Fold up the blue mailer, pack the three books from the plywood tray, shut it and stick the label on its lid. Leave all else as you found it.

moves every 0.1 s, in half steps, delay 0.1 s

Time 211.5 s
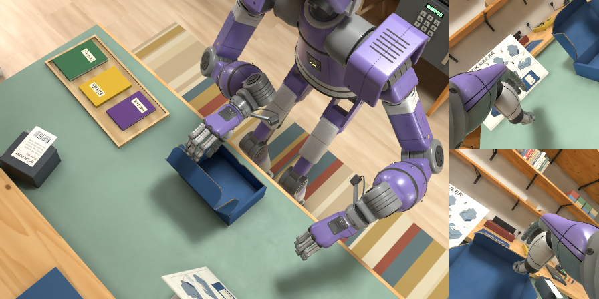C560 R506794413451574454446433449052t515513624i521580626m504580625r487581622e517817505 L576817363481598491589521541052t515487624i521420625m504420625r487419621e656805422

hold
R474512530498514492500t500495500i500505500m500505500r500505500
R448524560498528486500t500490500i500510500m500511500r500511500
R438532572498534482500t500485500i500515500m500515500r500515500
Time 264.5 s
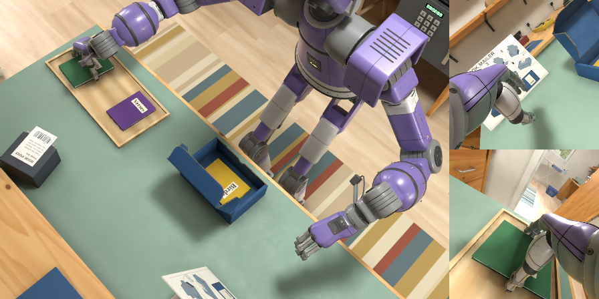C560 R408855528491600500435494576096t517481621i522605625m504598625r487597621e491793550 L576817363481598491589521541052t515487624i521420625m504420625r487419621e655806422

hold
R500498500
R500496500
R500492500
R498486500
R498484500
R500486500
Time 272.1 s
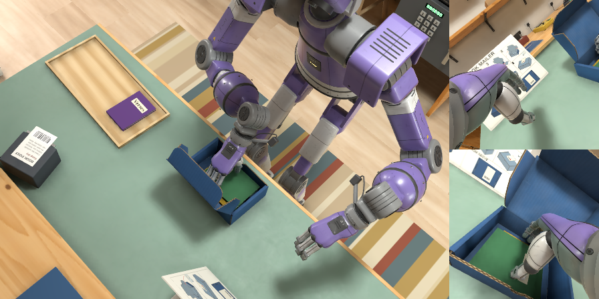C560 R525847421501600492430495429070t515502624i521589626m504586626r487589621e514817512 L576817363481598491589521541052t515487624i521420625m504420625r487419621e655806422

R506506502504502502500t500505500
R506506504504502502500t500505500i500499500m500498500
R506506504504500502500t500499500i500501500m500499500
R506506502504500502500t499500500i500500499m500501500
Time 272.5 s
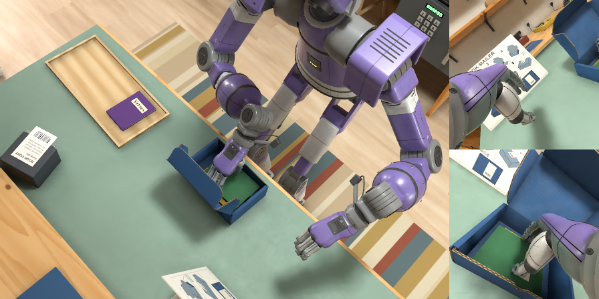C560 R526848422499600495429496430061t515509625i521586626m504585626r487586621e515817511 L576817363481598491589521541052t515487624i521420625m504420625r487419621e655806422

R506506502504502502500t500499500m500501500
R506504502504502502500t500501500i500499500
R504504502
hold
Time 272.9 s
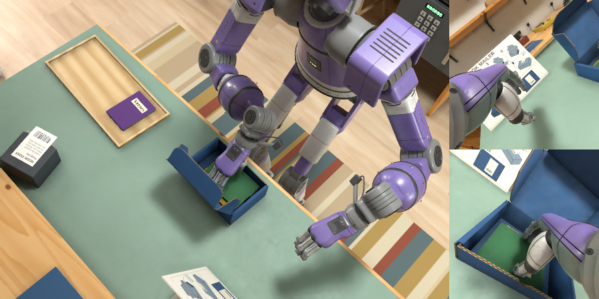C560 R528849423498600498429497430063t515508625i521585625m504586626r487586621e516818509 L576817363481598491589521541052t515487624i521420625m504420625r487419621e655806422

hold
hold
R500504500
R500508500
R498510500
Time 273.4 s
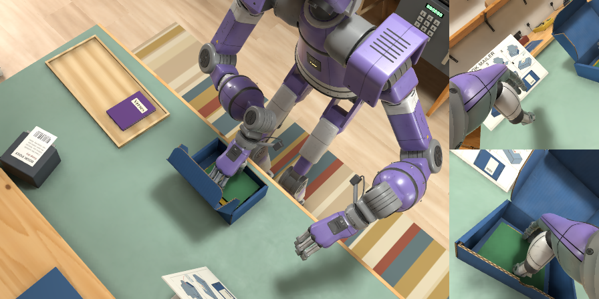C560 R528849423498600498429497430062t515508625i521585626m504586626r487586621e516818509 L576817363481598491589521541052t515487624i521420625m504420625r487419621e655806422

R500512502
R500508502
R500506502
R496504500
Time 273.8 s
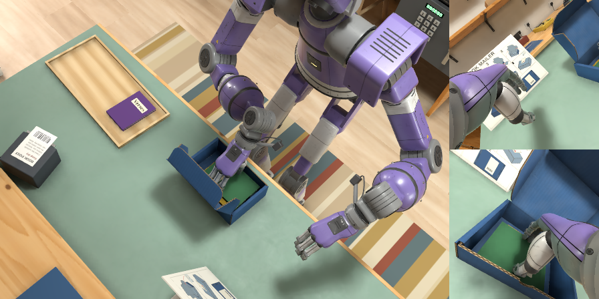C560 R528849423499600498429498430062t515508624i521585626m504586626r487586621e516818509 L576817363481598491589521541052t515487624i521420625m504420625r487419621e655806422

R492504498
R488504498
R486504498
R484504496t499503500
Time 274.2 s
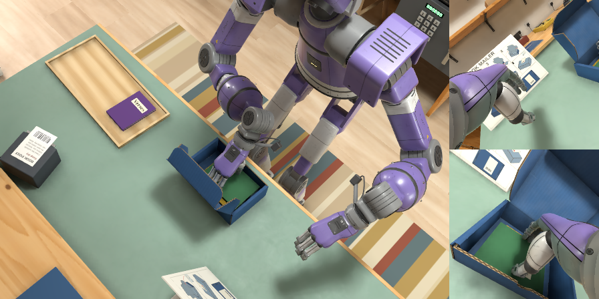C560 R526849422499600498429498430064t516506624i521585626m504586626r487586621e516818509 L576817363481598491589521541052t515487624i521420625m504420625r487419621e655806422

R486504496t499504500
R486504496
R486504496t499505500
R490504498t499505500
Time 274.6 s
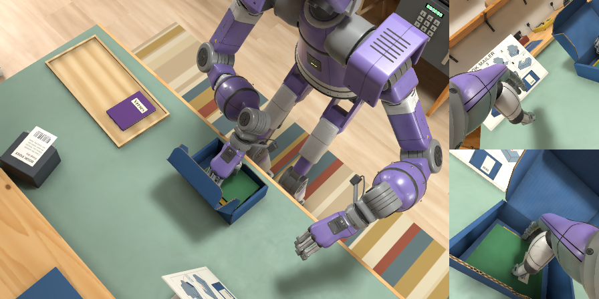C560 R524849421499600498429498430064t516506624i521585626m504586626r487586621e515817509 L576817363481598491589521541052t515487624i521420625m504420625r487419621e655806422

R494504500
Rt499505500
Rt498505500
Rt498505500
R504500502502500500500t498505500
R510496502504500500500
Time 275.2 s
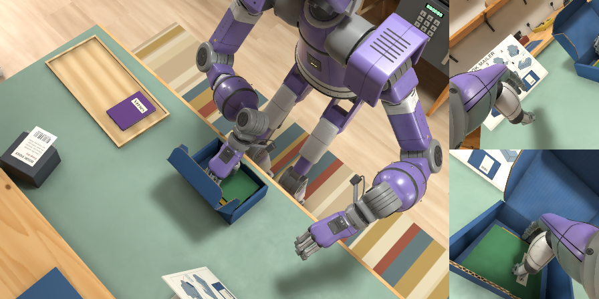C560 R523849421499600498429497430062t515508624i521585626m504586626r487586621e514817509 L576817363481598491589521541052t515487624i521420625m504420625r487419621e655806422

R510494500t500502500
R506496500t501498500
Rt501497500
R500500500500500498500t501497500
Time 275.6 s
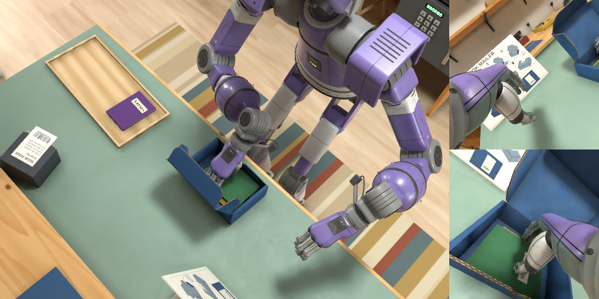C560 R524849421499600500429499430059t514512624i521585626m504586626r487586621e515817508 L576817363481598491589521541052t515487624i521420625m504420625r487419621e655806422

hold
hold
Rt500499500i500498500m500497500r500497500
Ri500486500m500488500r500487500
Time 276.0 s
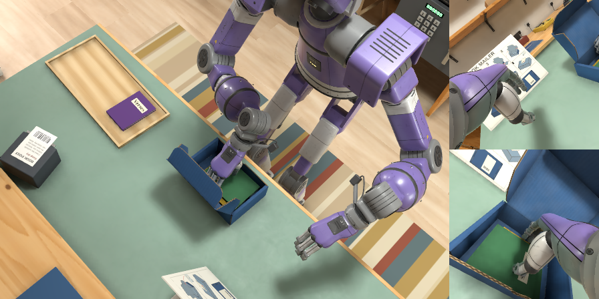C560 R524849421499600500429499430061t515509624i521585626m504586626r487586621e515817508 L576817363481598491589521541052t515487624i521420625m504420625r487419621e655806422

Ri502490501m499489501r498487501
Ri502482497m500483495r499483497
Ri501483496m501483494r500483496
Ri500483496m501484494r501484495
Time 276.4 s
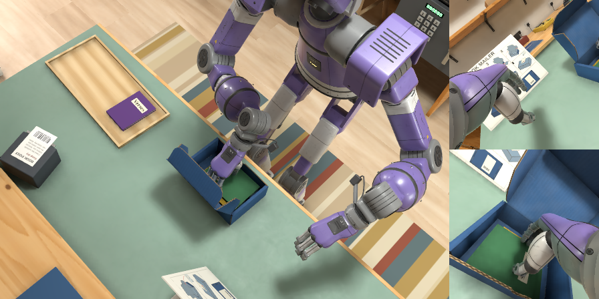C560 R524849421499600500429499430049t515508624i522572626m504573625r486572622e515817508 L576817363481598491589521541052t515487624i521420625m504420625r487419621e655806422

Ri499484494m501485492r502485493
Ri498484493m500486491r502485492
Ri498485492m500486491r502486491
Ri498486491m500488490r502487490
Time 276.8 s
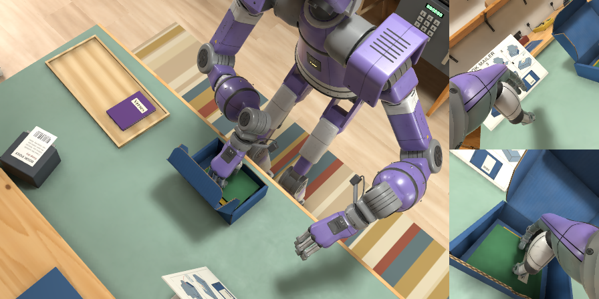C560 R524849421499600500429499430027t515508624i522550618m505552615r488551613e515817508 L576817363481598491589521541052t515487624i521420625m504420625r487419621e655806422

Ri498489491m500489489r502488490
Ri499492492m500489488r502489489
R500500500502500500500i500496494m501491488r501490488
R500508500510500492500i500497495m501492488r501491488
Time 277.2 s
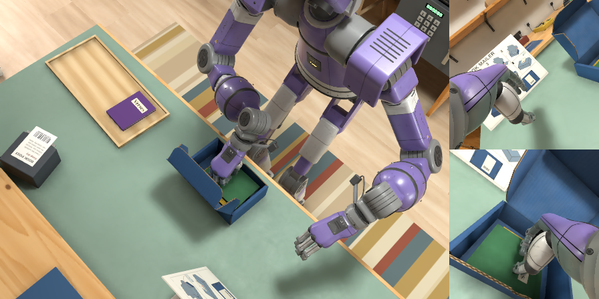C560 R524849421499600500429499430012t515508624i519534607m505537602r490535601e515817508 L576817363481598491589521541052t515487624i521420625m504420625r487419621e655806422

R500516498518500482500i500498495m500496490r501494489
R502518496522500476500i500498495m500498492r501497491
R502518496522500478500i500499495m500500494r500499493
R500514498514500486500i500499495m500501494r500500494
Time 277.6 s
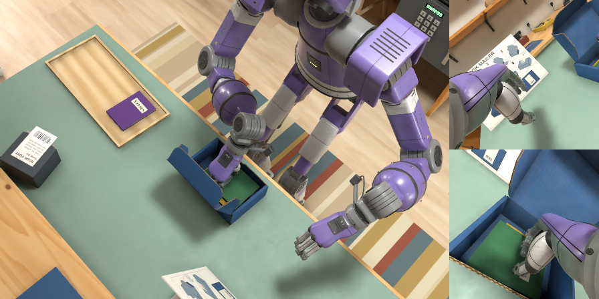C560 R525851422510599511429515431007t515508624i519531601m505529588r492526586e516817505 L576817363481598491589521541052t515487624i521420625m504420625r487419621e655806422

R500510500506500494500i500499495m500501495r500501495
Ri500500495m500502495r500501495
Ri500500495m500502495r500502495
Ri500500495m500502495r499502495
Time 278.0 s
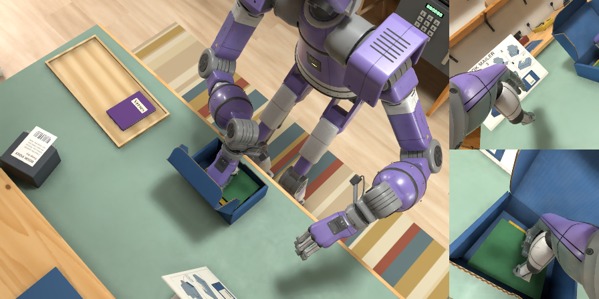C560 R525852421517597517431524432008t514508624i519530594m506531581r492527579e516816502 L576817363481598491589521541052t515487624i521420625m504420625r487419621e655806422

Ri500500495m500502495r499502495
Ri500500495m500503496r500502496
Ri500501495m500503496r500502496
Ri500501495r500503496
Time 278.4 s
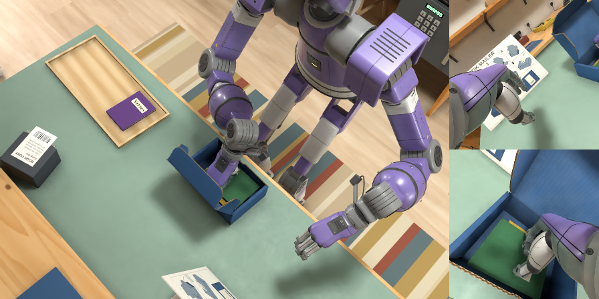C560 R525852421517597517431524432009t514508624i519530587m506534574r491529572e516816502 L576817363481598491589521541052t515487624i521420625m504420625r487419621e655806422

R496504500i500501495r499503496
R492504498i500501495
R488504496i500501495
R488504496i500502495
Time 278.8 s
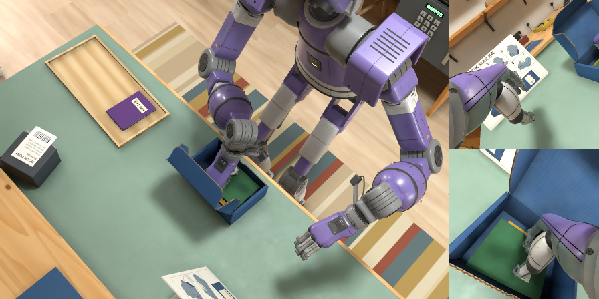C560 R524853421517597517431524432013t515506624i519531581m506536572r490533567e516816502 L576817363481598491589521541052t515487624i521420625m504420625r487419621e655806422

R486504496i500502496
R486504496i500502496
R486504496i500502496
R488504496
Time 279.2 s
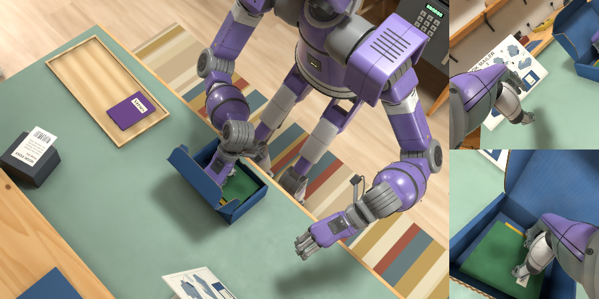C560 R522853420517597517431524432016t515504624i519534575m506536572r490533567e515815501 L576817363481598491589521541052t515487624i521420625m504420625r487419621e655806422

R492504496
hold
hold
hold
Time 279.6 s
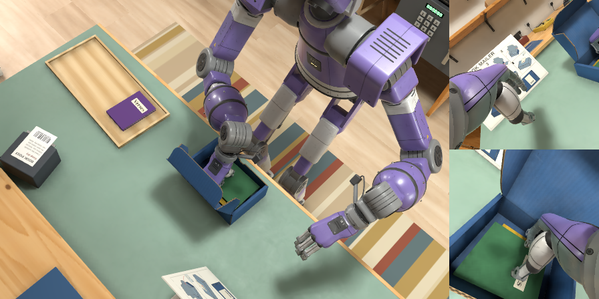C560 R521853419517597517431524432018t515502624i519535572m506536572r490533567e514815501 L576817363481598491589521541052t515487624i521420625m504420625r487419621e655806422

R498498500
R500496502
R514500506500500500500
R530504512
R526504510
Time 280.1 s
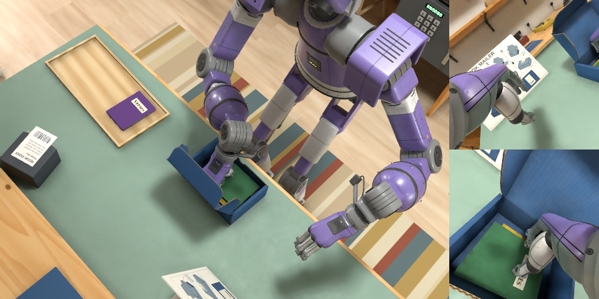C560 R522852420517597517431524432013t515508624i519535572m506536572r490533567e515815501 L576817363481598491589521541052t515487624i521420625m504420625r487419621e655806422

R512504504500500500500
hold
hold
R502504502t506494501
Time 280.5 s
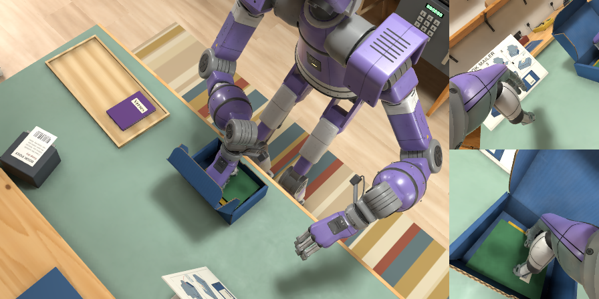C560 R525852421518597518431525432012t514508624i519535572m506536572r490533567e516816501 L576817363481598491589521541052t515487624i521420625m504420625r487419621e655806422

Rt507494502
Rt506502503
Rt503505502
Rt503505501
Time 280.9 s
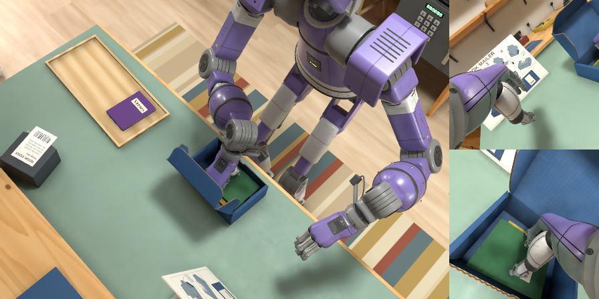C560 R525853421518597518431525432018t519502626i519535572m506536572r490533567e516816501 L576817363481598491589521541052t515487624i521420625m504420625r487419621e655806422

Rt504501500
Rt505497499
Rt507493498
Rt508491497
R500502500t506491497
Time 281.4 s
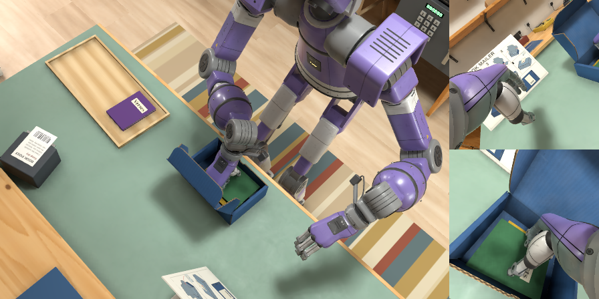C560 R525853421518597518431525432020t523501626i519535572m506536572r490533567e516816501 L576817363481598491589521541052t515487624i521420625m504420625r487419621e655806422

Rt502495498
Rt492500501
R498500502t487502502
R492504510t487500501
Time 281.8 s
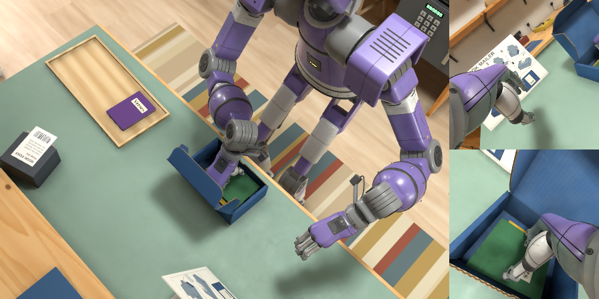C560 R525853421518597517431525432028t527493623i519535572m506536572r490533567e516816502 L576817363481598491589521541052t515487624i521420625m504420625r487419621e655806422

R486506516t492499500
R490506512t495498499
R496508506t497498499
Rt498500499
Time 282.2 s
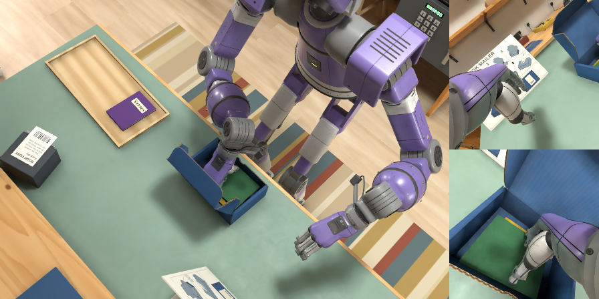C560 R523854423518597517431525432029t514491624i519535572m506536572r490533567e515816504 L576817363481598491589521541052t515487624i521420625m504420625r487419621e655806422

Rt497502500
Rt495505501
Rt494507501
Rt492508501
Rt491506500
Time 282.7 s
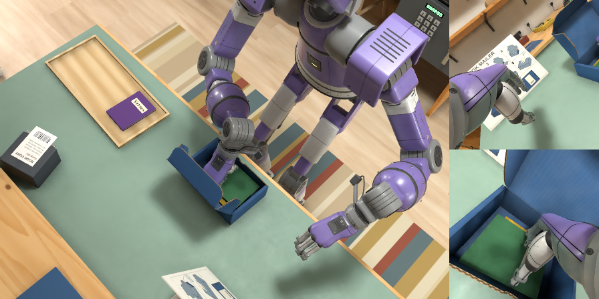C560 R523854423518597518431525432030t511491623i519535572m506536572r490533567e515816504 L576817363481598491589521541052t515487624i521420625m504420625r487419621e655806422

R498504500t492503499
R494504498t494502499
R490504496t498505500
R488504494t501511502
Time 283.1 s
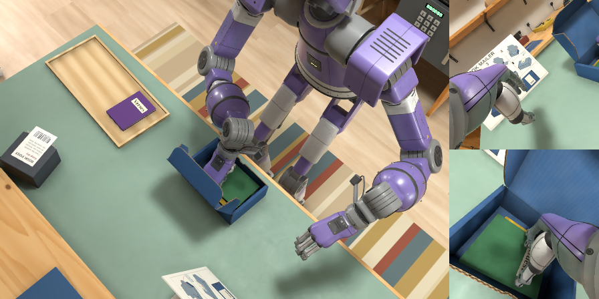C560 R523854423518597518431525433029t503492622i519535572m506536572r490533567e515816504 L576817363481598491589521541052t515487624i521420625m504420625r487419621e655806422

R486504494t503518504
R486502494t502519504
R486504492t501519503
R486506492
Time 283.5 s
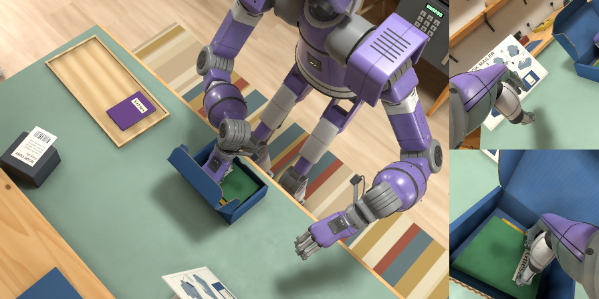C560 R520854422518597518431526432026t503495623i519535572m506536572r490533567e514816503 L576817363481598491589521541052t515487624i521420625m504420625r487419621e655806422

R488506494
R490506496
hold
hold
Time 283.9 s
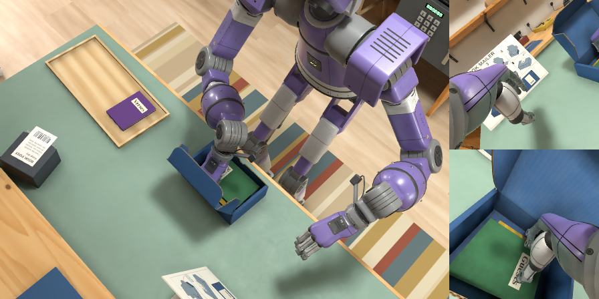C560 R518854421518597518431526433022t502498623i519535572m506536572r490533567e514815502 L576817363481598491589521541052t515487624i521420625m504420625r487419621e655806422

Rt502513502
hold
R500500500500500500500
R500492500
